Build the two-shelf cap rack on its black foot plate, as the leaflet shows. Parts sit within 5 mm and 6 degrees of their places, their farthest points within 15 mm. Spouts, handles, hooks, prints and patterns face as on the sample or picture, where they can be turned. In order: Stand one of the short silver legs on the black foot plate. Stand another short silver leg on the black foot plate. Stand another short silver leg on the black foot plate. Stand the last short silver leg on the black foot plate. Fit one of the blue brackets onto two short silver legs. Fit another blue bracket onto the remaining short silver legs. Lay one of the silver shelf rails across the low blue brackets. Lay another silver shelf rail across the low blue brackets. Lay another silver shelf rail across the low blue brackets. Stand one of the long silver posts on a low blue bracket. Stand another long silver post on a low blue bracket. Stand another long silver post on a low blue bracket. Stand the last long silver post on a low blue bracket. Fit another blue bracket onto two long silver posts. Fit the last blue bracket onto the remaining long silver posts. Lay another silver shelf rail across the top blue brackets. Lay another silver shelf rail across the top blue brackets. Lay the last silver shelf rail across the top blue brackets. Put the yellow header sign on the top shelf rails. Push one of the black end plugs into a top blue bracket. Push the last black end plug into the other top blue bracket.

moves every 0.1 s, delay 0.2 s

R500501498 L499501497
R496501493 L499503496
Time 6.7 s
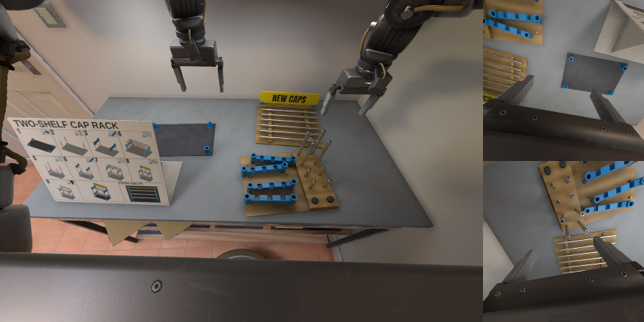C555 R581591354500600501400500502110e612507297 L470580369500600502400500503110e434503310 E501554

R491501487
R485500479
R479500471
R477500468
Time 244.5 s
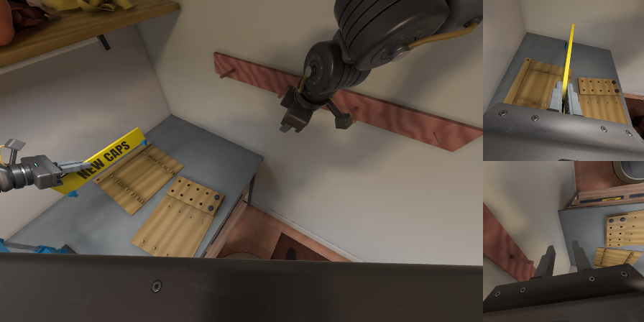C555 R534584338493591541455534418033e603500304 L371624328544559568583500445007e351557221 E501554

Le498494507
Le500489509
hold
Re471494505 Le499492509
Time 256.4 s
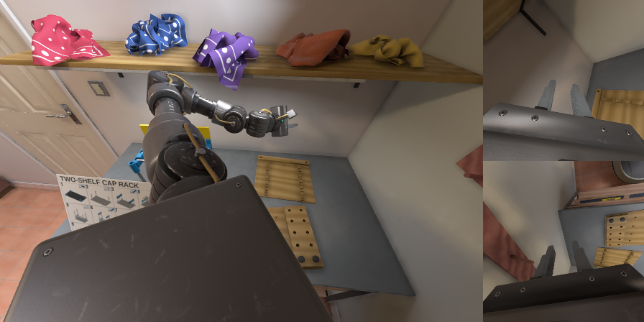C546 R613587244535591524406534506033e612503168 L558598399579526556512582445030e444558369 E566545

hold
L504501497
hold
hold
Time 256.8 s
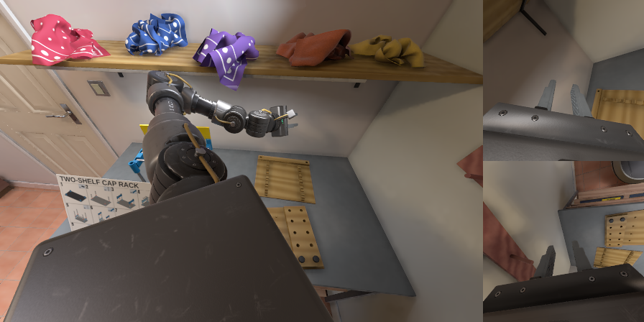C546 R613587244535591524406534506033e612503168 L558598399579526556512582445030e444558369 E566545

hold
R501501499 L500500498 B500500503
B500500513
B500500528
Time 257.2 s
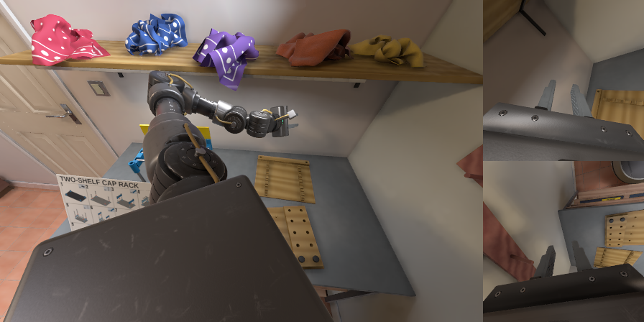C546 R613587244535591524406534506033e612503168 L559599399579526556512582445030e444558369 E566545

R500500499 L499501499500499500500 B500500543
R498500501 L497501500 B500500554
B500500563
L494501501 B500500569
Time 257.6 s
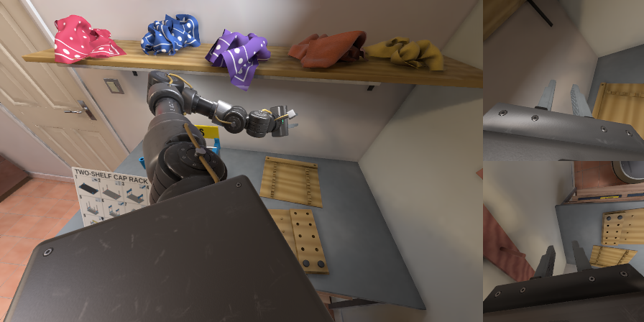C546 R613588245534591524406534506033e610503170 L558598400578526556512582445030e443558370 E566545

R494498502 B500500572
B500500573
L494501502 B500500569
B500500562
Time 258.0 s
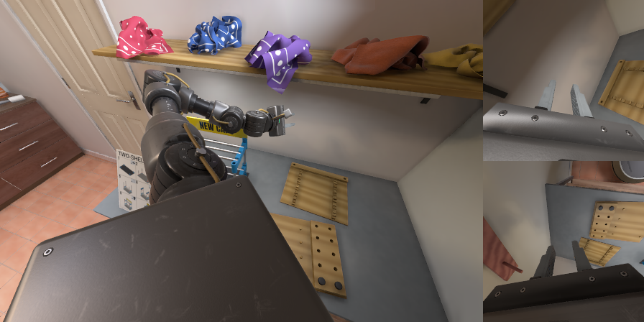C546 R609588248534591524406534506033e605501176 L554598402578526557512582445030e436557372 E566545

B500500553
L497501499 B500500541
B500500528
R497500498 L498501498 B500500513
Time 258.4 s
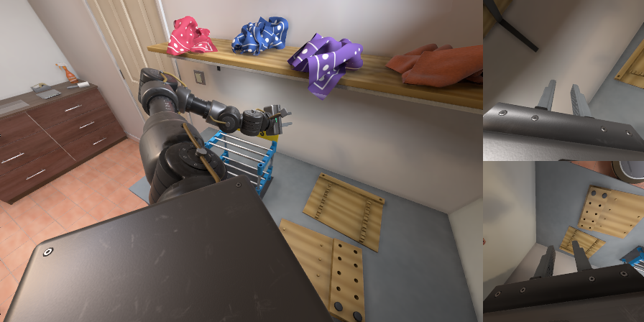C545 R606588250534591524406534506033e600500180 L551599404578526557512582445030e432556372 E566545

L501501496
hold
L502500497
hold
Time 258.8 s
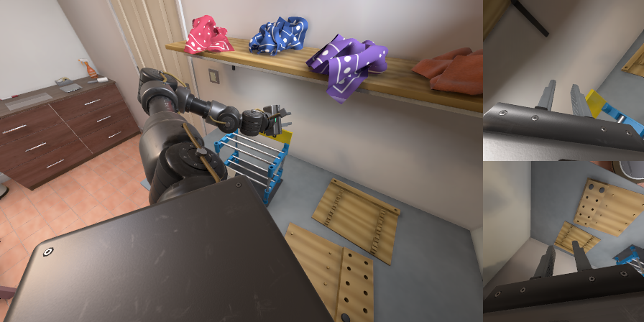C546 R606587249535591524406535506033e601499180 L551599404578526557513582444030e433556371 E566545

hold
hold
hold
hold
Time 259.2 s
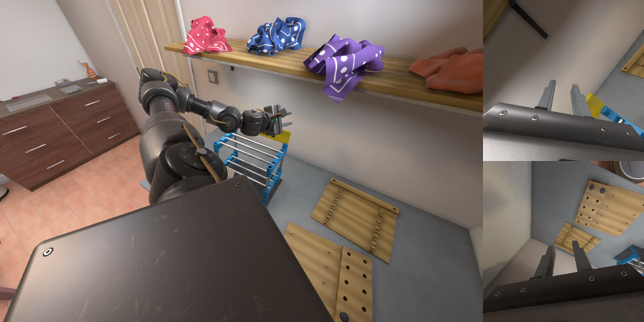C545 R606588249535591524406534506033e601499180 L551598404578526557513582445030e432556372 E566545

R500501497 L503504485498503501520
R499501498 L506508472496507502500
L508517460493510503500
L511525451491513504500
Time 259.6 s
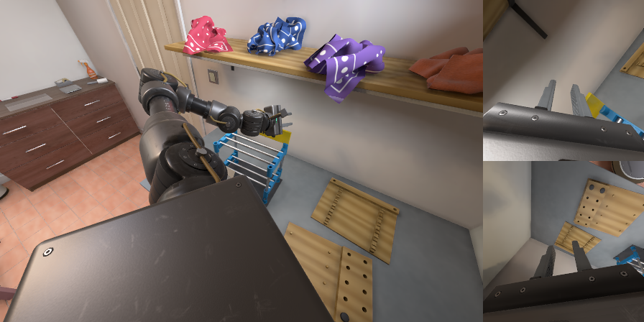C545 R606588249535591524406534506033e601499180 L552599402579527555511582443030e432556372 E566545

L513532445491515505500
L513534443491515505500
L513534441491516506500
L513533441491516507500
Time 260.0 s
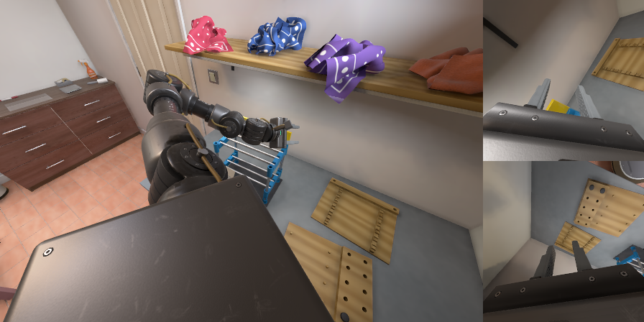C545 R606588249535591524406534506033e601500180 L556606386585536539498576435050e436558374 E566545

L512534440492516508500
L511533441492516508500
L511533441492516508500
L511533441493515508500e549525507
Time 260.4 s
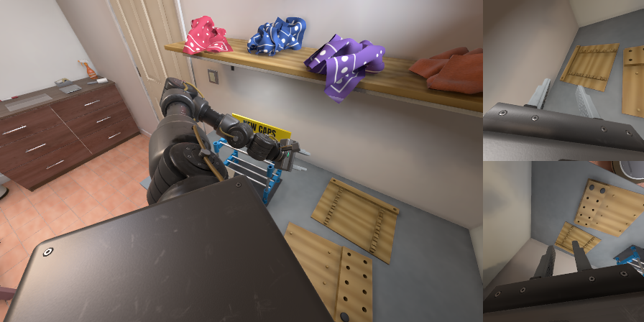C545 R606588249535591524406534506033e601500180 L564622358586549511473564428050e446565378 E566545

L511532442494515509500
L511532441494516509500
L510532442495516510500
L509532442495516510500
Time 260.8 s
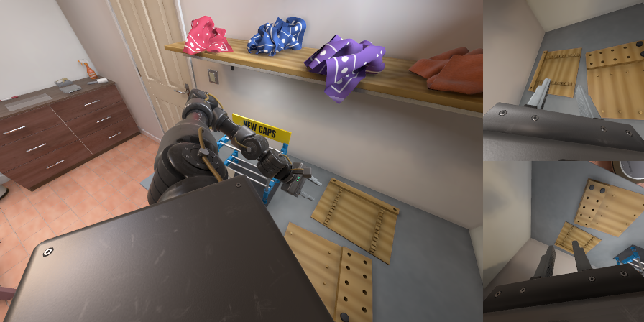C545 R606588249535591524406534506033e601500180 L569636332579559486449551431050e463575380 E566545

L509531443496515510500e564522489
L509531443496515510500e567519484
L509531443497516511500
L509531444498516511500
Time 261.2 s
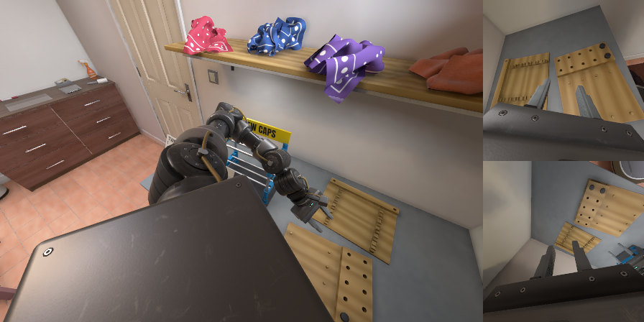C545 R606588249535591524406534506033e601500180 L574650308564568464428537442050e485586378 E566545

L509532442499516511500
L508531443499515511500
L508530444500515511500
L508530446500515511500
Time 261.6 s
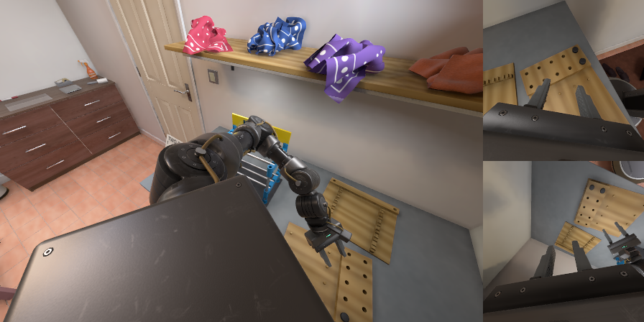C545 R606588249535591524406534506033e601499180 L579663283542575449411523460050e511594367 E566545

L507527450501514510500
L506524455501512509500
L504518467501509506500
L501512479501506504500
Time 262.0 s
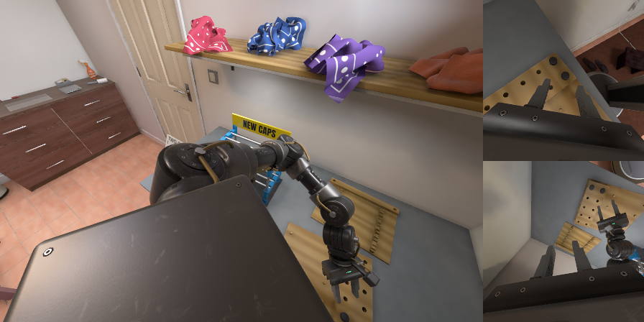C545 R606588249535591524406534506033e601499180 L583676261517580442402507481050e534600348 E566545

L500506490500503502500
hold
L498500500
hold
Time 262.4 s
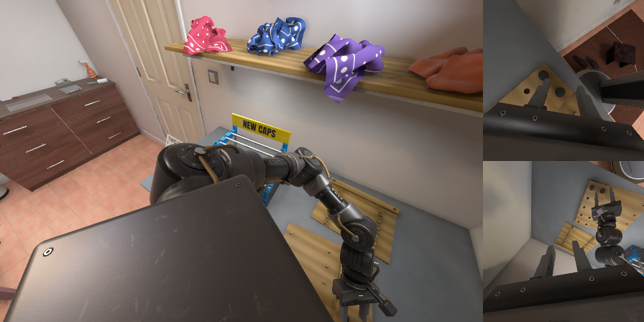C545 R606588249535591524406534506033e601500180 L584681251505581442400500491050e543602337 E566545

hold
hold
L498501500
L496501501
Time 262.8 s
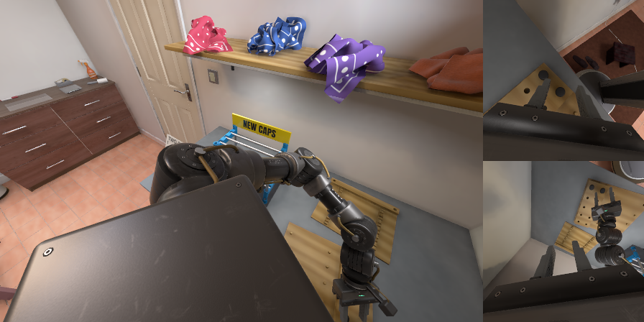C545 R606588249535591524406534506033e601500180 L584681250505581441400500491050e543602336 E566545

hold
hold
hold
hold
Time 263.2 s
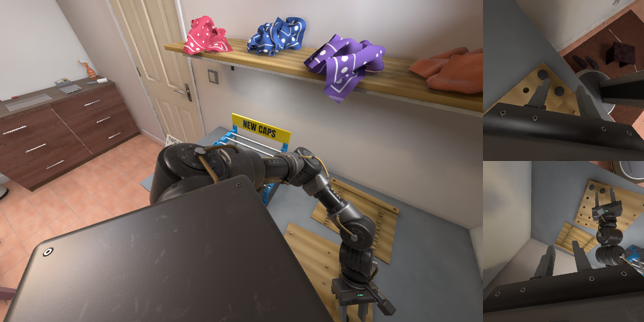C545 R606588249535591524406534506033e601500180 L584681251505581441400500491050e543602337 E566545

L499507500
L499514500
L499515500
L499514499
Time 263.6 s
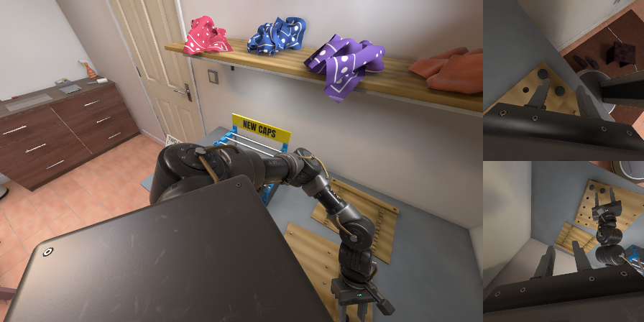C545 R606588249535591524406534506033e601500180 L584683251505581441400500491050e543603337 E566545

L498513499
L498513499
L499512499
L499511500
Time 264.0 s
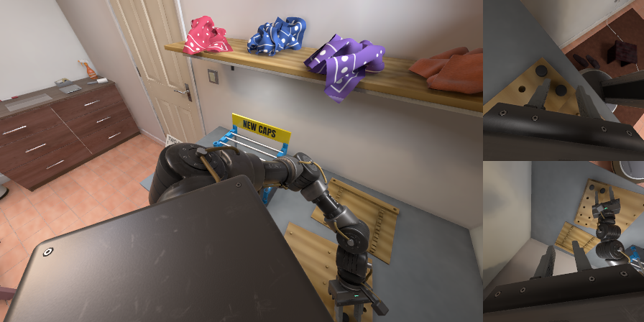C545 R606588249535591524406534506033e601500180 L584688251505581441400500491050e542606335 E566545

L498507500
hold
hold
L499500500501500500460
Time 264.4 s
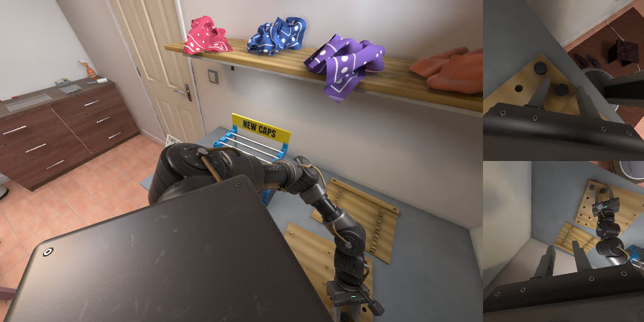C545 R606588249535591524406534506033e601500180 L584693251505581441400500491050e541608333 E566545

L499500500501500500460
L499500499500500500460
L498501499500500500460
L498501500500500500471
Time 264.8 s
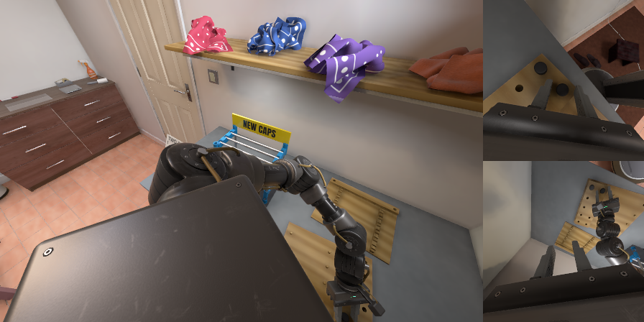C545 R606588249535591524406534506033e601500180 L584693251505581442400500491036e542608333 E566545

hold
hold
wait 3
L499490499
L498478500
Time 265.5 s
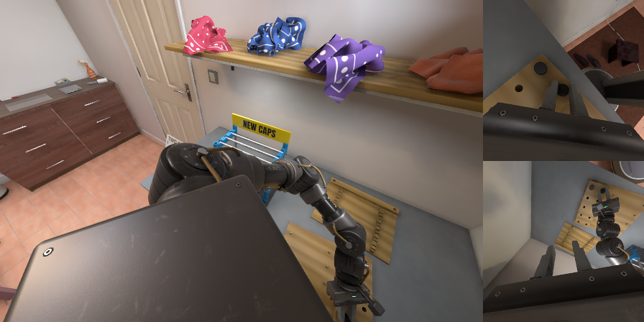C545 R606588249535591524406534506033e601500180 L584693251505581442400500491022e542608333 E566545

L496471506
L491470514500499500500
L482471529500497500500
L475473543500496500500e475478543
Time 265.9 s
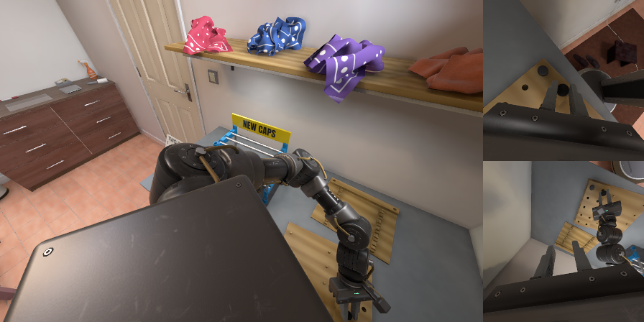C545 R606588249535591524406534506033e601500180 L584685252506581442400500491022e542604337 E566545

L471474551499495500500e467476547
L470475552499494500500
L469475551500494500500
L469474549500493500500
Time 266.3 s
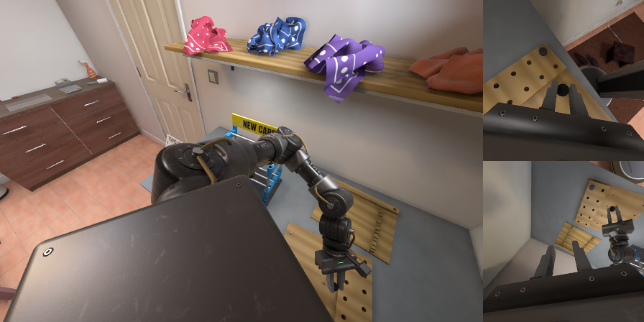C545 R606588249535591524406534506033e601500180 L573671271510581442401500483022e531595355 E566545

L468475548500493501500
L468475548500492501500
L467475548500491500500
L466475548500491500500
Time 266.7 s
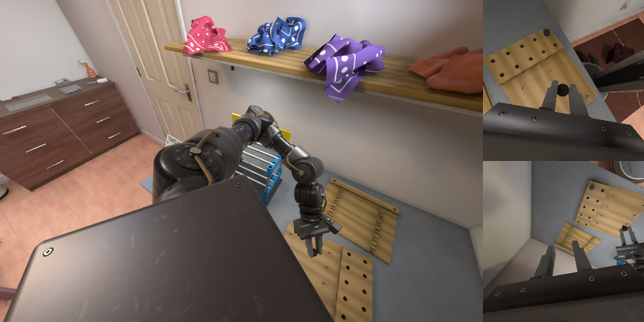C545 R606588249535591524406534506033e601500180 L562661291516581443403501474022e508585372 E566545

L465474547500490500500
L464475546500489500500
L463475545500489500500
L463474545500488501500
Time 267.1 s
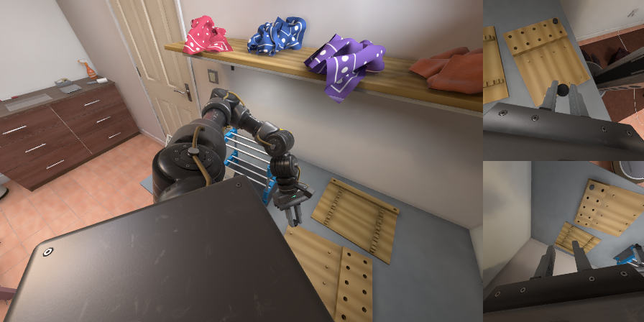C545 R606588249535591524406534506033e601500180 L545648314525581447409501459022e479573381 E566545

L462474545500487501500
L462475544500487500500
L461475544500486500500
L460474543500486500500e453491479
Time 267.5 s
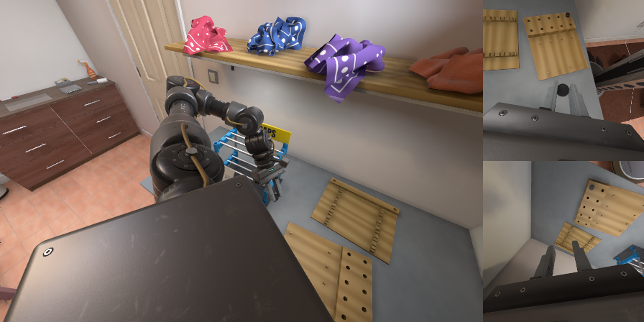C545 R606588249535591524406534506033e601500180 L532638331533581451417500445022e448562378 E566545

L459473543500485500500e457495476
L459474542500485500500
L458476542500484501500
L456480542501483501500
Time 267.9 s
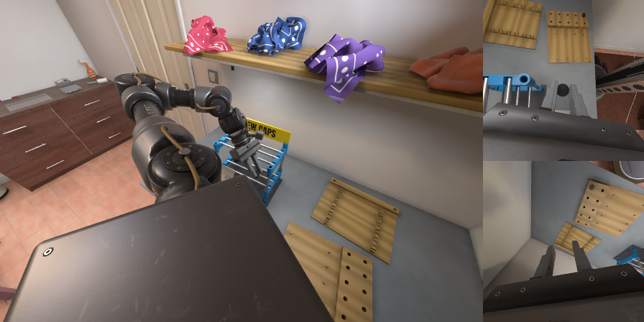C545 R606588249535591524406534506033e601500180 L513625352544581460433500426022e421556365 E566545

L454490542501481500500
L451500543500480500500e483499482
L449504543500479500500
L449503542500478500500
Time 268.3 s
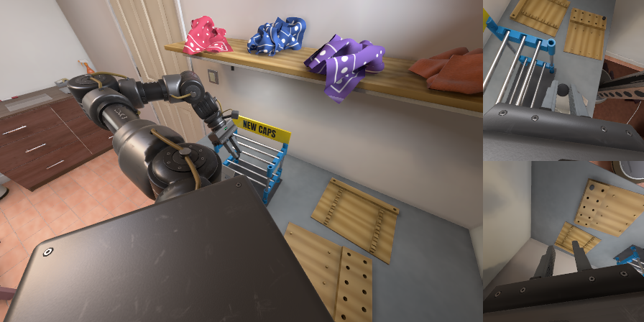C545 R606588249535591524406534506033e601500180 L493618370553581474455500411022e404552351 E566545

L452503538501480501500
L457502534501482501500e497500496
L468502524500486501500
L479502516500491501500
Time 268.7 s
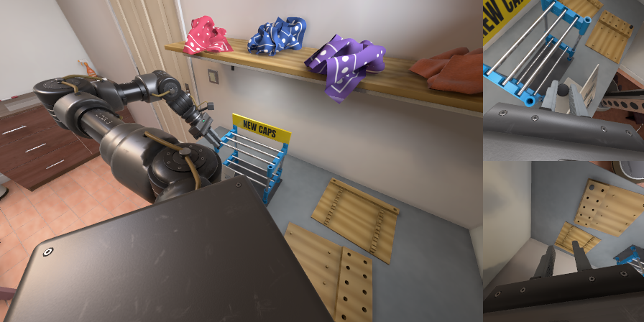C545 R606588249535591524406534506033e601500180 L473618388558581491484500401022e396551339 E566545

L489501508501496501500
hold
L500501499500500500500
L500501499
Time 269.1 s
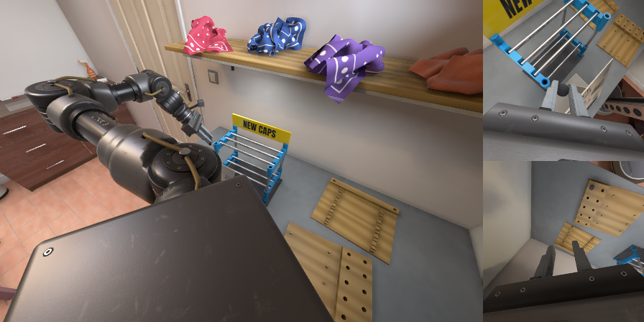C545 R606588249535591524406534506033e601500180 L465619394558581497495500400022e394551337 E566545

L500501501
L503502509
L506504518500499499500
L508508523
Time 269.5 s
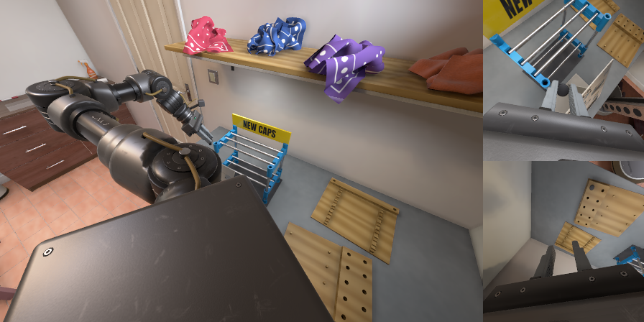C545 R606588249535591524406534506033e601500180 L465619394558581497495500400022e394551337 E566545

L509511523
L505514514
L501516504500500500500
L498515499
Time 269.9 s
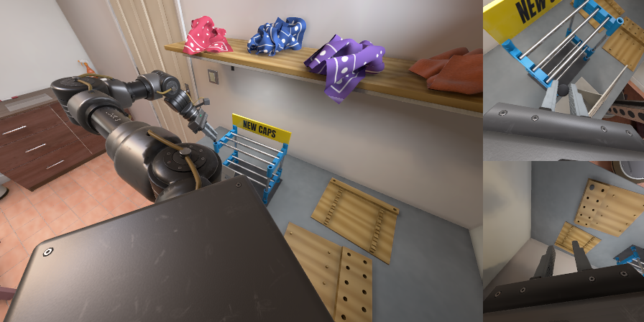C545 R606588249535591524406534506033e601500180 L469622404559581497496500400022e399552345 E566545

L498514499e510511511
L497516500e509511511
L497516501e508506512
L497511501
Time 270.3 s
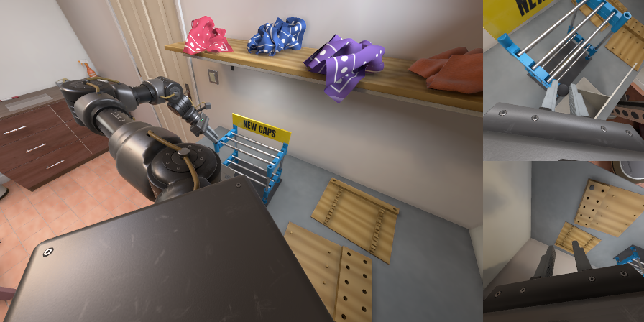C545 R606587249535591524406534506033e601499181 L469627405560580498496501400022e401554348 E566545

L498504500
hold
hold
hold
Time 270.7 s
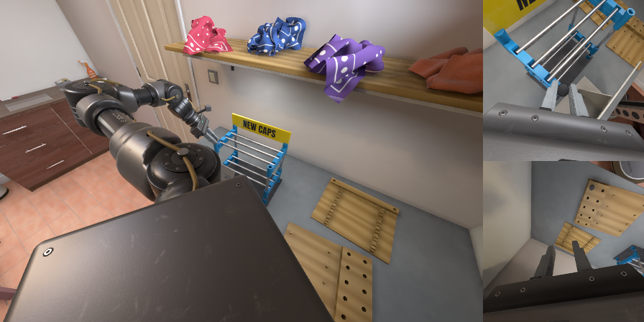C545 R606588249535591524406534506033e601500180 L469629404559580497496500400022e401555347 E566545

hold
hold
L498503499500499500523
hold
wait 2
